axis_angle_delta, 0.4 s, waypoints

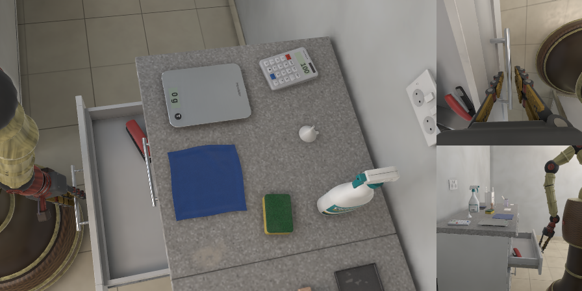R 340 -70 38, 31 0 -95, -95 0 -31, 28. Camera 535 -436 1315, 19 33 -92, 97 -20 12

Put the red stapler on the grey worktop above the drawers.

position: -0.9 2.5 8.9; rotation: 0.50 0.86 0.06 6.4
